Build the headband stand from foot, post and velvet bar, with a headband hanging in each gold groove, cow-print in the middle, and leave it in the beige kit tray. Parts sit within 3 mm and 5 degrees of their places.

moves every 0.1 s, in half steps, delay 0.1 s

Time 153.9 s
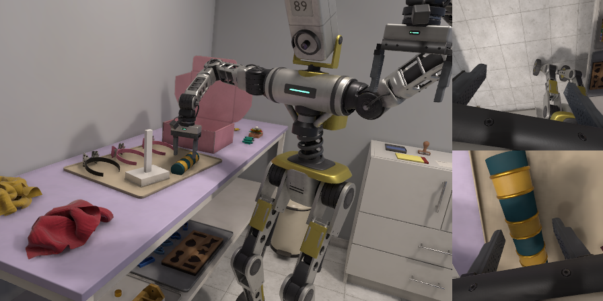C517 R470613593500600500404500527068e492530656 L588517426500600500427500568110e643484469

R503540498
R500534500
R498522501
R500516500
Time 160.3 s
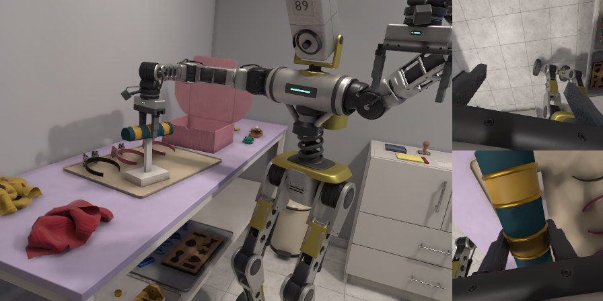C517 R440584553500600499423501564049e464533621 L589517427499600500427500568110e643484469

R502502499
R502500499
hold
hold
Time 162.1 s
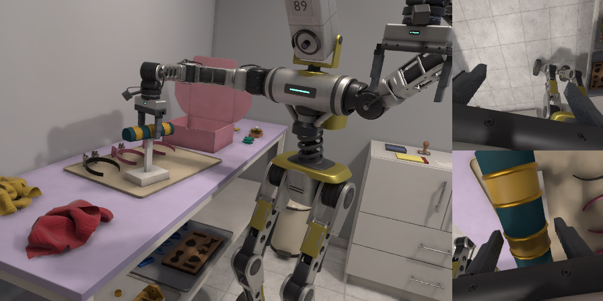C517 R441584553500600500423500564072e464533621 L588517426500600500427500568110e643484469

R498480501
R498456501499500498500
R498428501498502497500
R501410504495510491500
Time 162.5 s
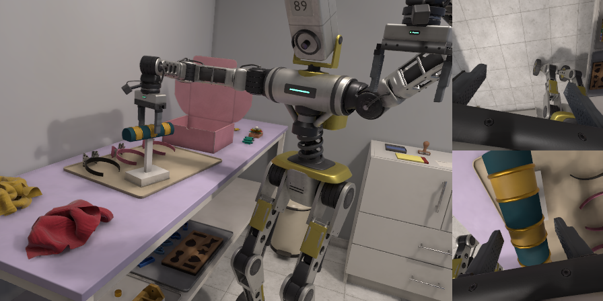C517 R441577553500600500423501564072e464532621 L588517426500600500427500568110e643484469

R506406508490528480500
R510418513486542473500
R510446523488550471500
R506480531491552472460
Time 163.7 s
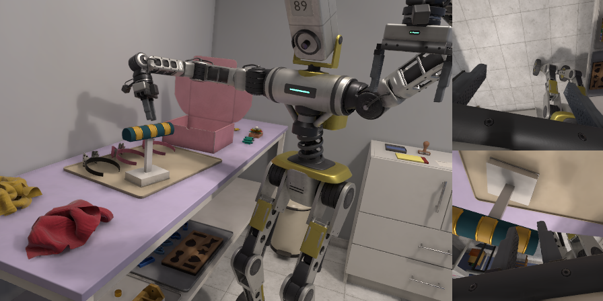C517 R438578579530589464533526591028e478532644 L588517426500600500427500568110e643484469

R482580565501556482500
R481584566499556483500
R482584568500558484500e524500524
R482582565500556484500e515502516
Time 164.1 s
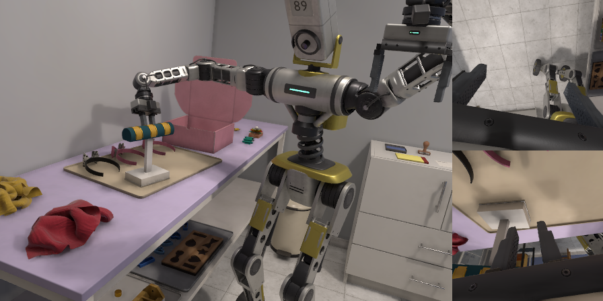C517 R434596593523585453571518568028e484531650 L588517426500600500427500568110e643484469

R483574559500550487500e507502509
R486562550501540489500e502500503
R490544536501530492500e499502498
R493528521501518494500e499500498
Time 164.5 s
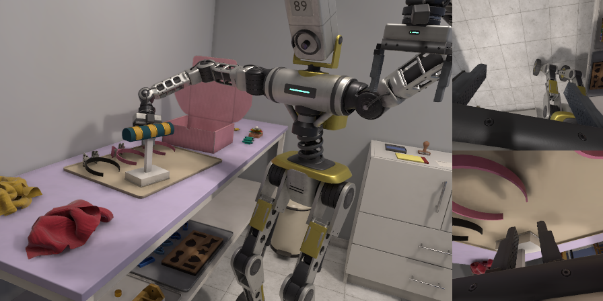C517 R431610604515583447590511542028e485531650 L588517427500600500427500568110e643484469

Re500502500
hold
hold
R500500500
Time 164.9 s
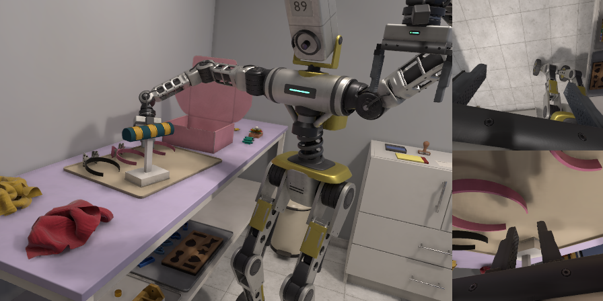C517 R430611605514583446591510540028e485532650 L588517426500600500427500568110e643484469

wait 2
R502514496
R503530490501502502500
R501540489
R503540490
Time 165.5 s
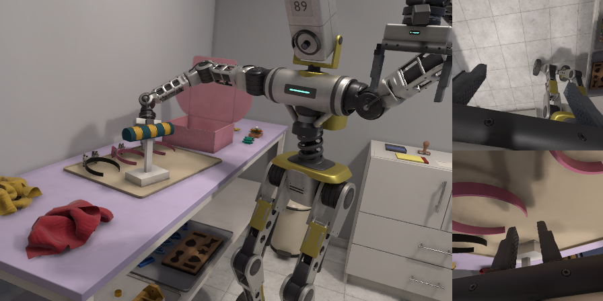C517 R431616604513584447592510539028e483532649 L588517426500600500427500568110e643484469

R501530492
R501520494
hold
hold
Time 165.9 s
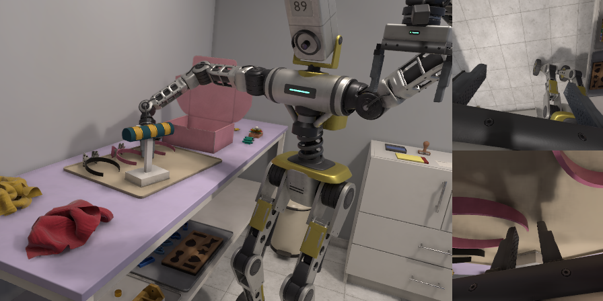C517 R431622602513584447592510539028e481534646 L588517426500600500427500568110e643484469

hold
R500500500500500500472
hold
hold
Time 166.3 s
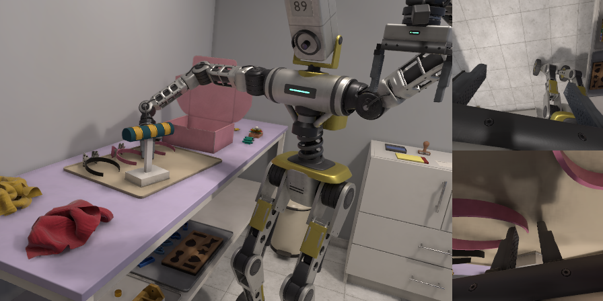C517 R431622602513584447592510539013e481534647 L588517426500600500427500568110e643484469

hold
hold
hold
R500484500498500501500
R501466502497498502500
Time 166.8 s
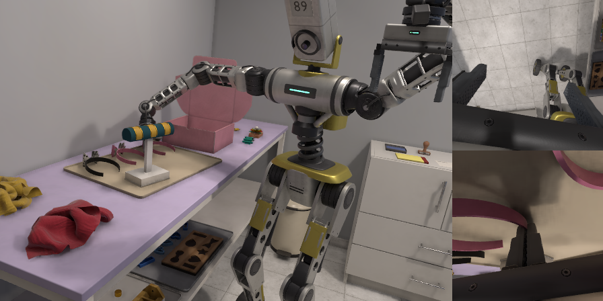C517 R431621602513584447592510539002e481533647 L588517426500600500427500568110e643484469

R498452504486490511500
R495448507475484520500
R493452508467478529500
R495460509460476534500
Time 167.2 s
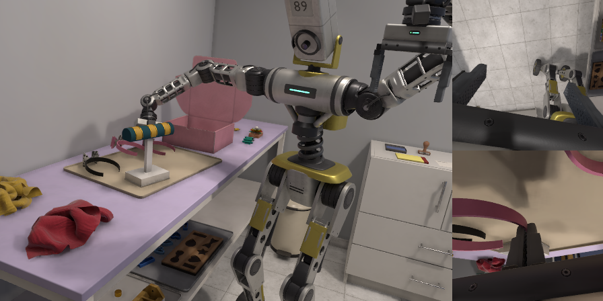C517 R431611603510577437586525544002e486531652 L588517426500600500427500568110e643484469

R497466510461474538500e518510514 Le500498500
R505468509465474543500
R517472505472474545500
R527478502480476549500
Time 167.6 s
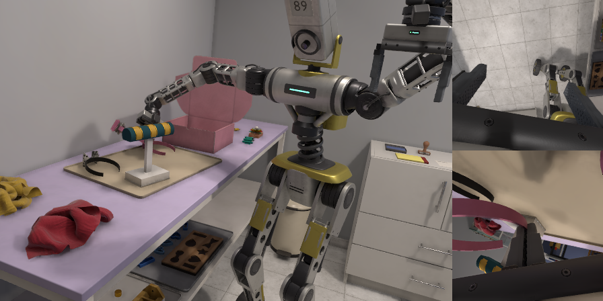C517 R430604605504561421568557547002e489533654 L588517427500600500427500568110e643484469

R537484499486478554500
R545490495493480556500
R551494493497482558500
R554494491500484558500e582516532
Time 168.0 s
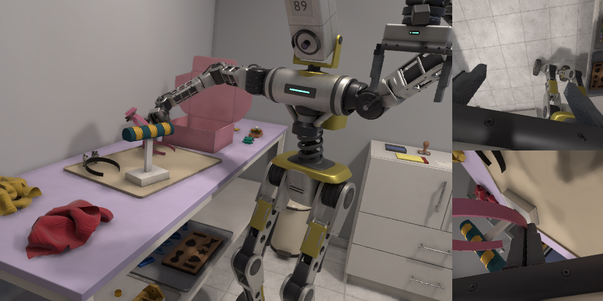C517 R439601605495551414526584548002e504534663 L588517427500600500427500568110e643484469

R553494486502484557500e585522527
R548494480503484556500
R536494464505480555500
R523494449508476552500
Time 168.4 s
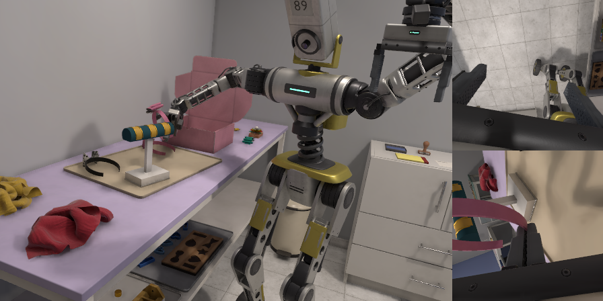C517 R449599602485548414488586550002e518537667 L588517427500600500427500568110e643484469

R509494437512476547500
R500492439511478540500
R497494451508482529500
R498496468505488519500
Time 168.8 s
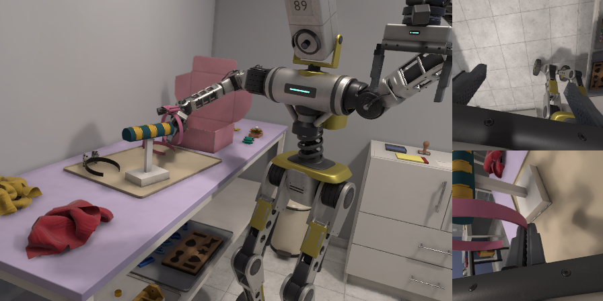C517 R452598589483548414450571550002e519540667 L588517426500600500427500568110e643484469

R498498484502494509500
R499500496
hold
hold
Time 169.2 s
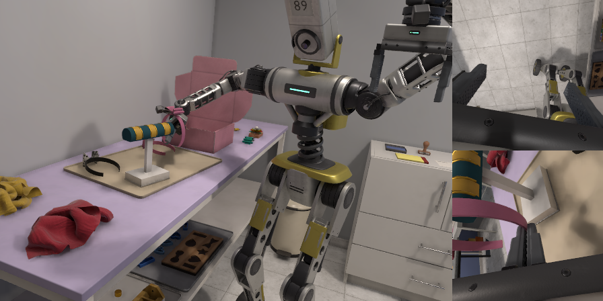C517 R452598585484548414442565548002e517541667 L588517426500600500427500568110e643484469

R490500487504502502500
R478500472505504503500
R461500454504504502500
R450500443
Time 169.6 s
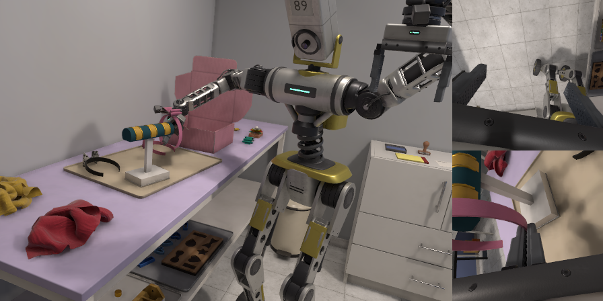C517 R449598581481550415441563550002e514540666 L588517426500600500427500568110e643484469

R442500433
R441500432501500502500
R441500432
R441498432
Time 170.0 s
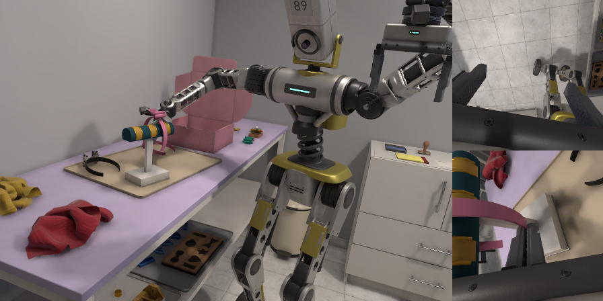C517 R437598566481551416441563551002e496539658 L588517426500600500427500568110e643484469

R440498433
R445502436
R463510450
R484518464
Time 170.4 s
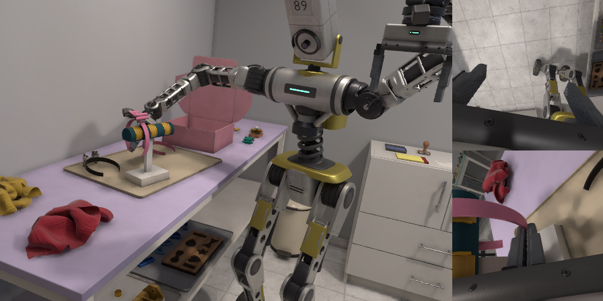C517 R424598550481551416441563551002e477534643 L588517426500600500427500568110e643484469

R498518478e483498478
R507516489e493504491
R508512494e498504497
R506508495e499504498 Le500500500
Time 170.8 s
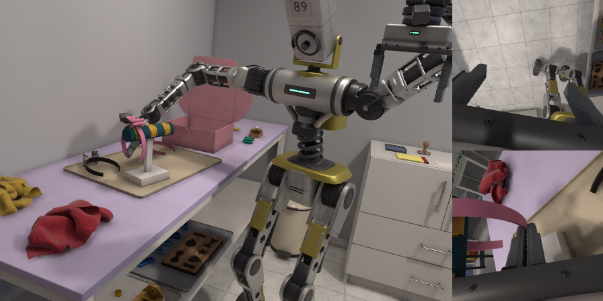C517 R424602547481551416441562551002e474534639 L588517426500600500427500568110e643484469

R505506496
R503504500500500500517
hold
hold
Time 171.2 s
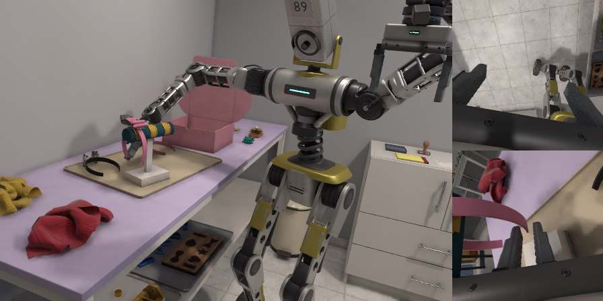C517 R425603547481551416441563551019e474535639 L588517426500600500427500568110e643484469

hold
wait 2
R507496515
R515490532
R525482557e544496549 Le502500499
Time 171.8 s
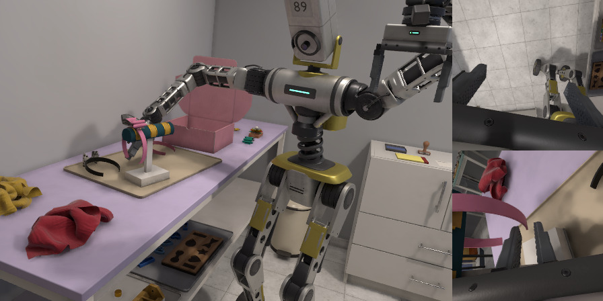C517 R427602550481551416441562551019e477535643 L588517426500600500427500568110e643484469

R531476578498502497500
R527482599499508486500
R514490596501516472500
R497506577501522459500
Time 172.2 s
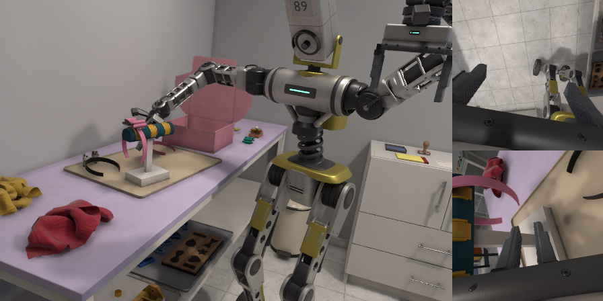C517 R431598567481552417448567553019e487533652 L588517427500600500427500568110e643484469

R480516559500526452500
R475518543500530449500
R475518530502532448509
R474514515503532449500
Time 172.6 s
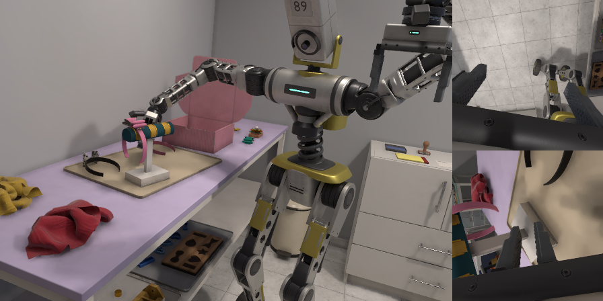C517 R427602579484560422493579561027e488530653 L588517427500600500427500568110e643484469

R474512503502532450500
R475510494502532450500
R474510487504534451500
R476510483504534451500
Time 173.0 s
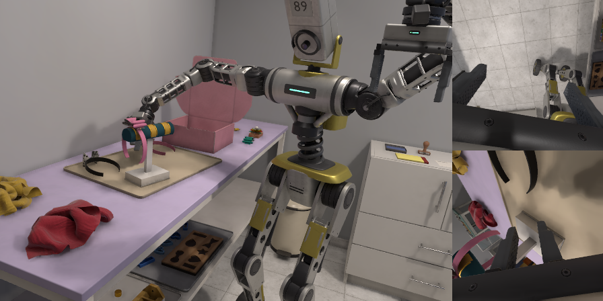C517 R421604579490567426537571560028e482531648 L588517427500600500427500568110e643484469

R478510482504534451500
R478512482504536451500
R478514479506536452500
R480516478506534452500
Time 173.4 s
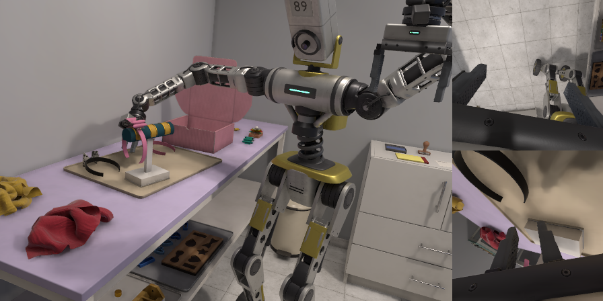C517 R416607574497572431573549548028e476535641 L588517427500600500427500568110e643484469

R481516476506534452500
R484516477507532457500e473512460
R487514480506528462500
R489510486505522473500
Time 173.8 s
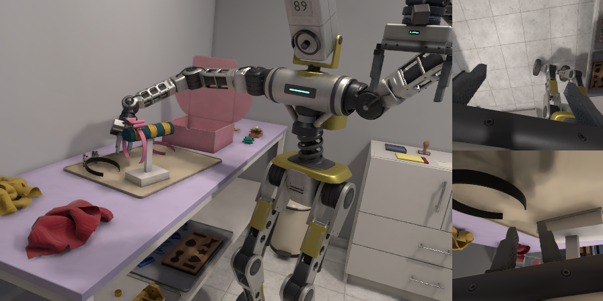C517 R413610570504575434592522531028e471538634 L588517427500600500427500568110e643484469

R495510491504514482500
R498504494503506490500
R499500498500502497500
hold
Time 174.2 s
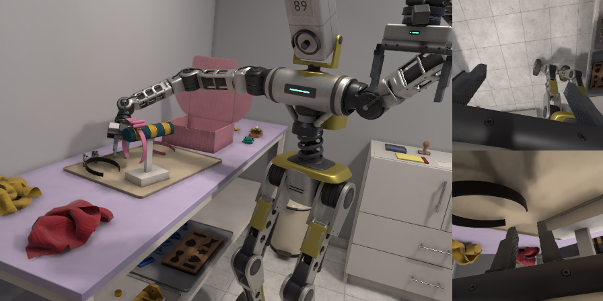C517 R412611568508576435597510523028e469540629 L588517426500600500427500568110e643484469

hold
R501514494
R503530490
R502540486
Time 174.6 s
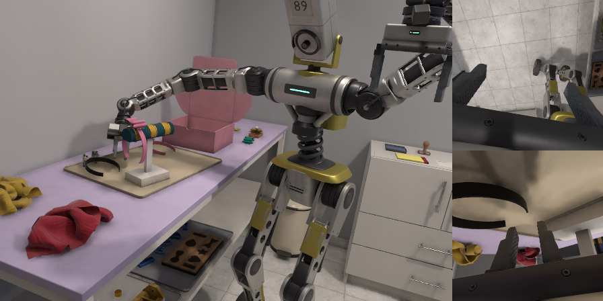C517 R412613567507576435597510523028e468540629 L588517427500600500427500568110e643484469

R500540487
R501532489
R501518494
R500508497
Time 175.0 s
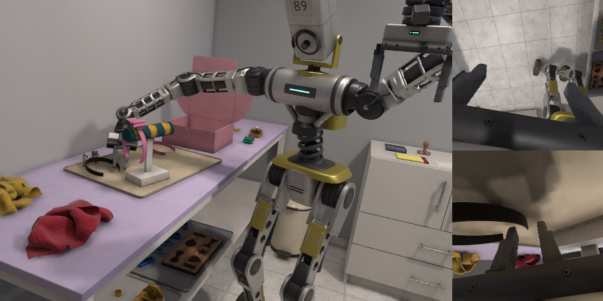C517 R413621565508576435597510523028e467544624 L588517426500600500427500568110e643484469

hold
hold
R500500500500500500472
hold
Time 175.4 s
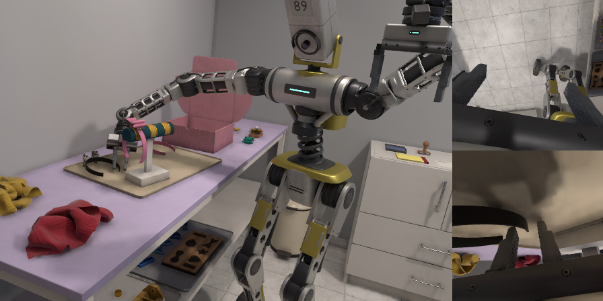C517 R412621565507576435597510523010e467545624 L588517426500600500427500568110e643484469

hold
hold
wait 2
R500482500
R502464503500498503500
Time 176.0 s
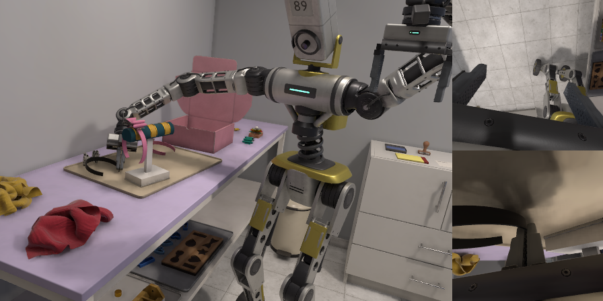C517 R413621565508576435597510523002e467544625 L588517426500600500427500568110e643484469

R511446517497486512500
R519438531495474522500
R526436546492466532500
R534444552488460537500
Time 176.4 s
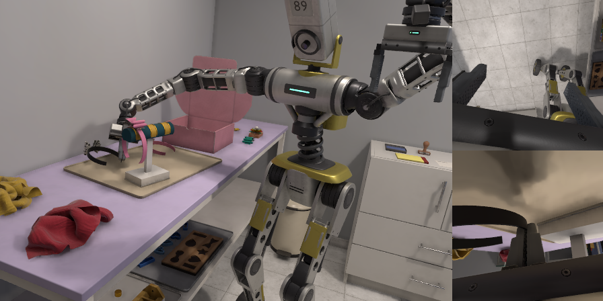C517 R415609569507575434591523535002e472537636 L588517426500600500427500568110e643484469

R545454557488456540500
R557464559487458541500
R572478563485460542500
R588490566484460541500e575470563
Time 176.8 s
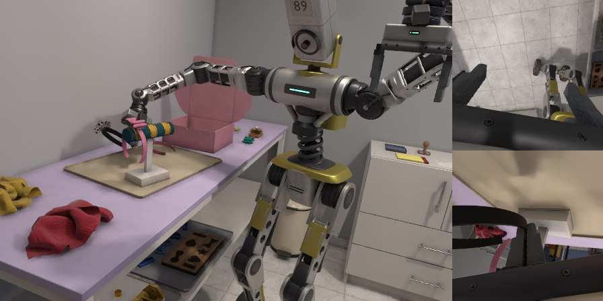C517 R426600582506570429565552556002e484529650 L588517426500600500427500568110e643484469

R596498567484458541500e583484560
R596500564482460542500e584488551
R592500555483460544500e579496542
R581500545485462545500
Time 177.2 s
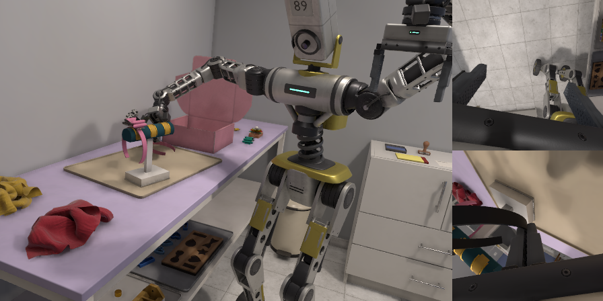C517 R446599597507563422527574562002e503527662 L588517427500600500427500568110e643484469

R559500520489464547500
R535500493491468550500
R508500465495474555500
R491500446496478554500
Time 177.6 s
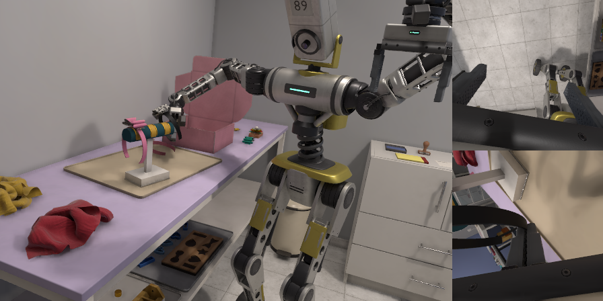C517 R457599599505558419482581556002e513530666 L588517426500600500427500568110e643484469

R481498441498480550500
R479496445499484544500
R485498458499490534500
R491498472497494522500
